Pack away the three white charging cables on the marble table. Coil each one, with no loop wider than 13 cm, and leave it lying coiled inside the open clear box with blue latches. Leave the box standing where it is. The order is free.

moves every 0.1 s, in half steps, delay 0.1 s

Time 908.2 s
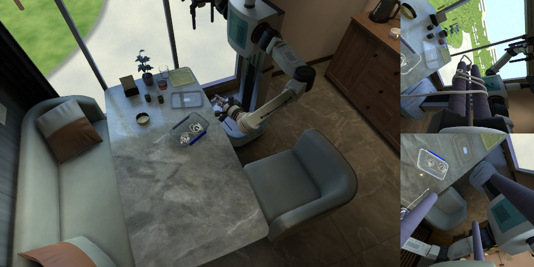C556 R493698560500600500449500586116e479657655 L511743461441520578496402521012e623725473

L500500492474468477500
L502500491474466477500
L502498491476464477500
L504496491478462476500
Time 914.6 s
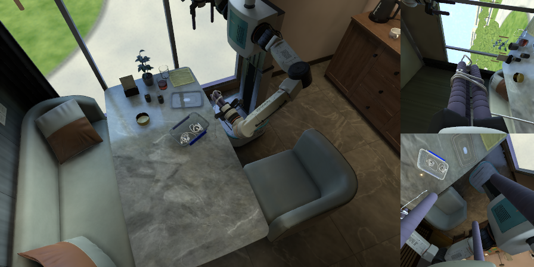C556 R493698560500600500449500586116e479657655 L507739464443484580514595528012e617717472

L505496503453488564500
L507498505453488566500
L505498505453486566500
L505498505453486564500
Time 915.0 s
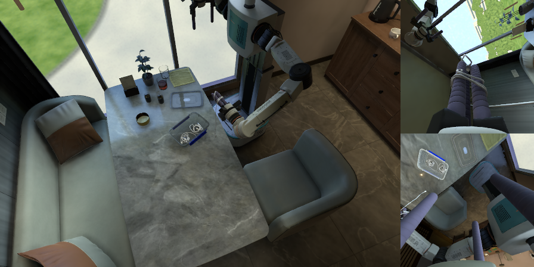C556 R493698560500600500449500586116e479657655 L508739464442484580464593493012e619720472

L506498507451488564500
L508500506452488566500
L505500505453488566500
L505500505453486566500
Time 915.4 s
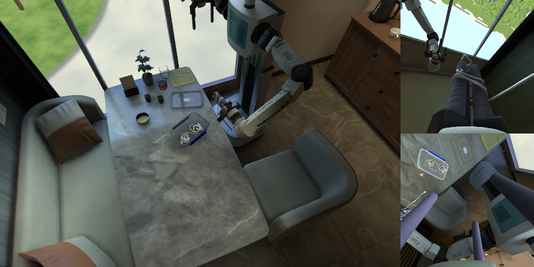C556 R493698560500600500449500586116e479657655 L509739464442485580428556459012e621722472

L506500507453486566500
L506502507453488564500
L506502507451488564500
L506500507451488564500
